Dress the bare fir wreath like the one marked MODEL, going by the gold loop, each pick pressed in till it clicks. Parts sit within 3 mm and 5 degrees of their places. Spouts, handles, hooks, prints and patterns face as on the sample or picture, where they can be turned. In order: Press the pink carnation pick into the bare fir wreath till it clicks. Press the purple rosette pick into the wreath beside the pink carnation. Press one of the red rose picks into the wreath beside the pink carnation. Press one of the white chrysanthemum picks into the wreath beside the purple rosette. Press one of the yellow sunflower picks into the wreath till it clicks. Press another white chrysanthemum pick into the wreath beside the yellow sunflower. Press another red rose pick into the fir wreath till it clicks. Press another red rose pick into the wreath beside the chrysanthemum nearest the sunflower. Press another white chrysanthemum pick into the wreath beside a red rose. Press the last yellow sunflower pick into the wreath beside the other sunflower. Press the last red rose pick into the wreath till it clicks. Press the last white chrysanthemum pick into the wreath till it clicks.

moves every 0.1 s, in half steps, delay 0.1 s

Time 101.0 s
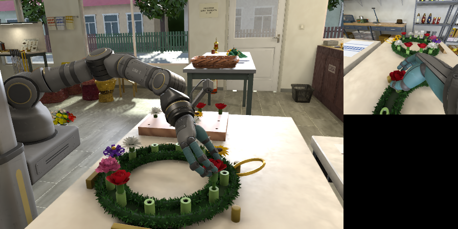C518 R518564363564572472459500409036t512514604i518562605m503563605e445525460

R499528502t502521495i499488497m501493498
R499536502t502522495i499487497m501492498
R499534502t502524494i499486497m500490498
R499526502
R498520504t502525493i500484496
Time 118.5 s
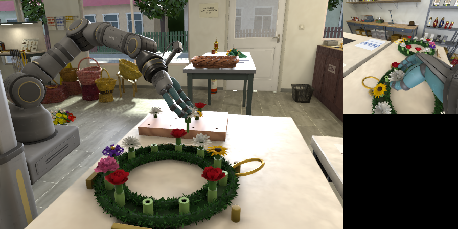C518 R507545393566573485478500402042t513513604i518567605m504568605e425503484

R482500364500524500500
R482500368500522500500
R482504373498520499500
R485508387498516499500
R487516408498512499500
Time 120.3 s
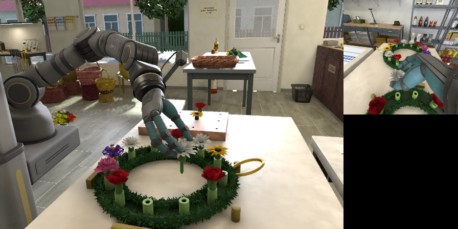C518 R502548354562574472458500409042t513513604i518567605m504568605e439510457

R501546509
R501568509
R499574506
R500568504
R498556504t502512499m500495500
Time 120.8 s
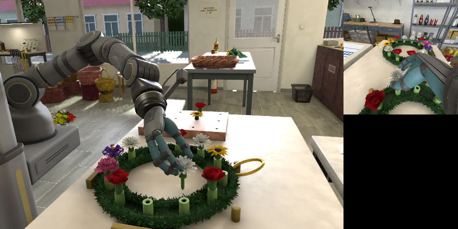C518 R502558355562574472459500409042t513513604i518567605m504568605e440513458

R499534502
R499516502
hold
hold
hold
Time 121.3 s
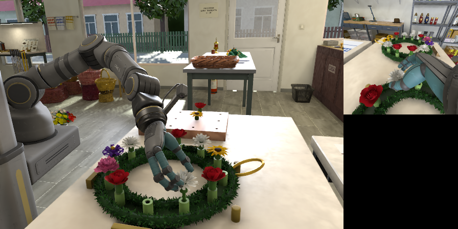C518 R502564355561574472458500409045t514511605i518568605m504569606e441516458

R500512504t501518497i499489499m500493499
R501528503t502529492i499482497m500489497
R501538503t503536489i499477496m500487497
R499536502i499477495m501486497
R498526504
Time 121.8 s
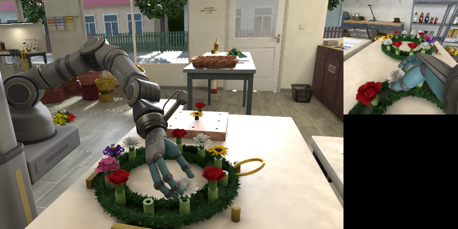C518 R502569355562574472458500409047t514511605i518569605m503570605e442517458

R498520504i499476495
hold
R498514504502502501500
R498502504t498537489
R500488504
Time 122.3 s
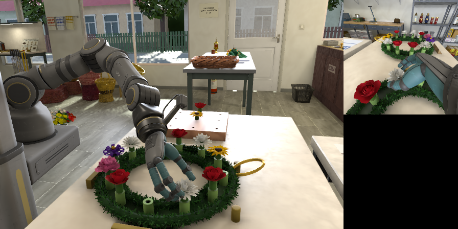C518 R502570355562573471458499409048t517510605i519569605m505570605e443518458

R498486504
R498488504
hold
hold
hold
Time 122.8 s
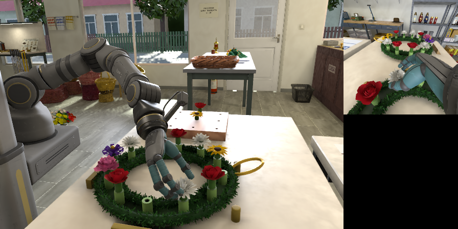C518 R502568355561574471458500409048t514510605i518569605m503571605e442518458

hold
R499498502t500519497i499488499m500492499
R499500502t501500500i500499500m500499500
R499498502t500499500i500501500m500501500
R498492504t500499500i500502500m500502500
R498476504t500499500i500502500m500502500
R499456506t500498500i500502500m500503500
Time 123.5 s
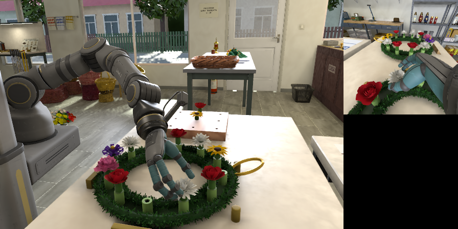C518 R502568355561573471458500409053t513507605i518571605m503572606e442518458

R503434519501496503500t500491499i500508500m501508500
R507420540502492505500t500490500i500510500m500510500
R511426576503488508500t500493500i500507500m500507500
R515444608503486508500i500501500m500501500
R519466630504484510500t499501500m500498500
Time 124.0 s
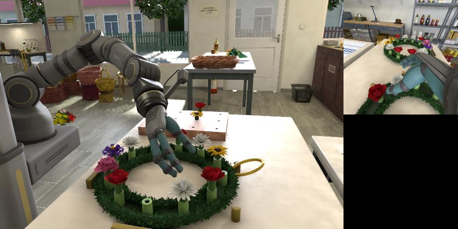C518 R503556360561575474461500408071t513498605i518581606m503582606e439511462

R521480639504482510500
R520492641503482512500
R522496642503482512500
R522498642504482515500
R522498642504480515500
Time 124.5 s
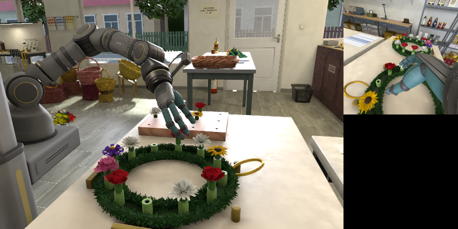C518 R507552388558580483473500404069t513499605i518580606m503581606e431507478

R522498642504480517500
R522498642503478514500e466508555
R522498642502478516500e468512549
R524498643502478516500e470512544
R524498643500480515500e474510535
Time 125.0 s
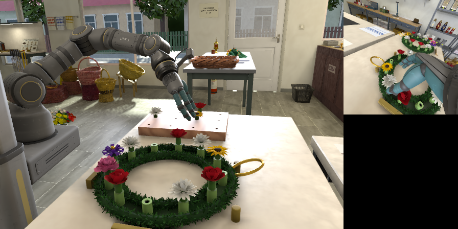C518 R512552418550586493487500401069t513499605i518580606m503581606e424508490

R522498642501480513500e477508529
R522500642501480513500e483512525
R522500642501480513500
R522506642501482513500
R522516642501482513500
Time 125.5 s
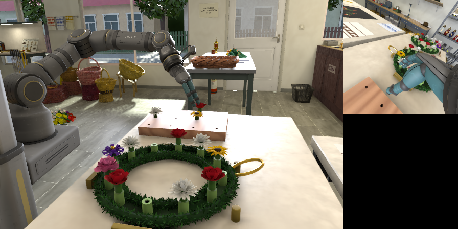C518 R517552447542591500502499400069t513499605i518580606m503581606e419510497

R521534635499482513500
R518556621499484513500
R514576589500486511500
R510588554501488509500
R504582526
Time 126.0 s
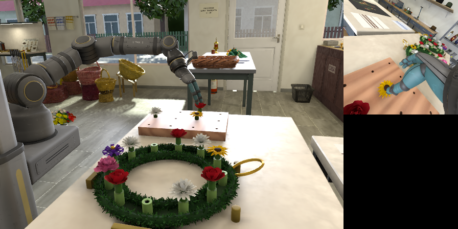C518 R521560474533594504513499401069t513499605i518580606m503581606e420517500

R501568509
R499542502
hold
hold
R500500500
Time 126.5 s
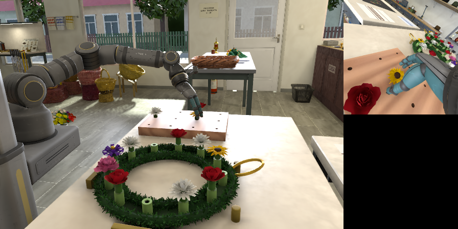C518 R521573477531595505517500401069t513499605i518580606m503581606e421522502

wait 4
R501500498
hold
hold
hold
Rt500502500i500498500m500498500
Rt500507500i500493500m500492500
Rt500511500i500489500m500489500
Rt500511500i500489500m500489500
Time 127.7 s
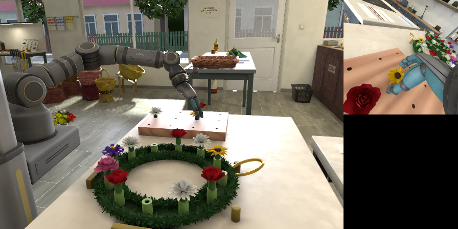C518 R521573477531595505517500401064t513501605i518577606m503578606e422522501

Rt500510500i500489500m500488500
Rt500500499i500501500m500500499
Rt500505500i500499500m500500499
Rt501511500i499497500m500500499
R498496499t501512499i499494499m500497499
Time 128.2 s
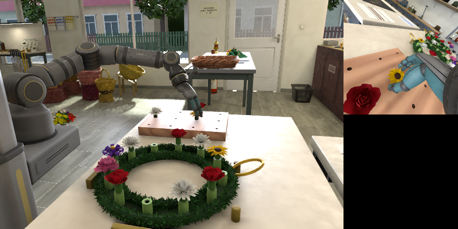C518 R521573477531595505517500401051t513507604i518570606m503570605e422522501

R498482499t501512499i499491499m500494499
R500462500t500511499m500493499
R500432500500498500500t500512499i500490499
R501410494500494500500i500491499
R498398469500492500500i500492499e493456482
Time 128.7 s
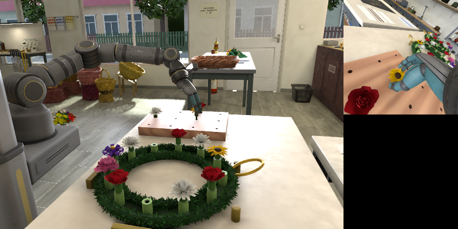C518 R521568476531595505517500401046t513510605i517568605m503568605e421520501

R500400439500488500500
R499420406500486500500
R500442383500484500500
R500466372498484499500
R501482366498482499500
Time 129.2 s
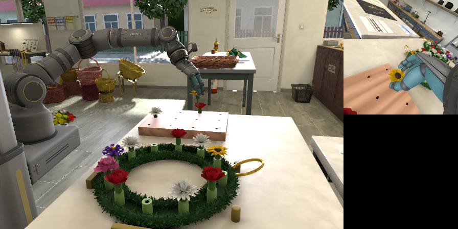C518 R521550463530595508525500403044t513511605i518567605m503567605e420509495

R499494365500482500500t500513498i500492499m500494499
R500498363500482500500
R500498363500482500500
R500498363498482499500
R500498363498482499500
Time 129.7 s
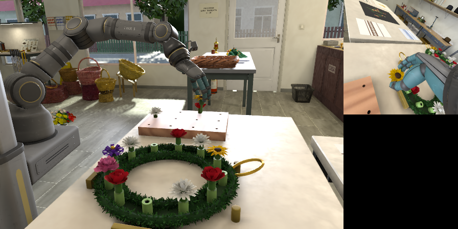C518 R521548435528595512537500407042t512512604i518566605m503567605e423500483

R500498363498482499500
R500498363500482500500
R500496363500482500500
R502498364501482498500
R501498366501484498500
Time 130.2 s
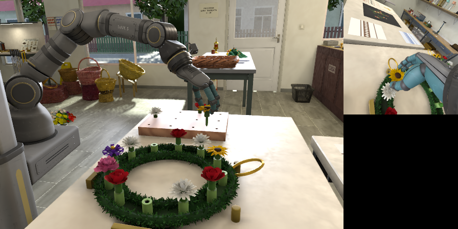C518 R521548407526595515549500413041t512512604i518566605m503566605e428497464

R499502369501486498500
R499504376498486499500
R499512395498488499500
R498516419
R499514452501496498500
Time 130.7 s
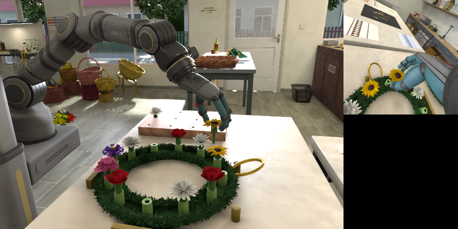C518 R521549380525595518558500419041t512512604i518566605m503566605e432502443

hold
hold
hold
hold
hold
R499498502
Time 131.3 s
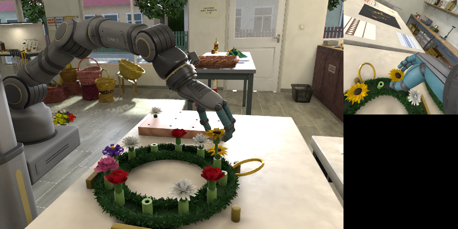C518 R521551374525595519560500420041t512512604i518566605m503566605e433505437

R500498504
hold
hold
R499498502
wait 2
R513506514
R526516526
R529534528
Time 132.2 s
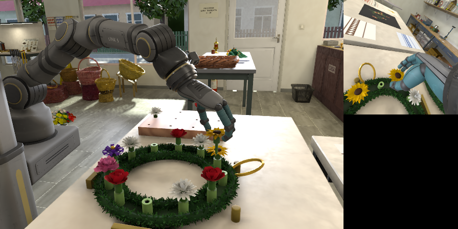C518 R521551374525595519560500420041t512512604i518566605m503566605e433505438

R521548522
R512556512
R504556506e512516507
R500550504
R499542502
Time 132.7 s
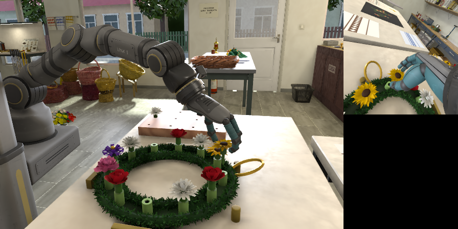C518 R526560378525595519560500420041t512512604i518566605m503566605e436509439

R499528502
hold
hold
hold
hold
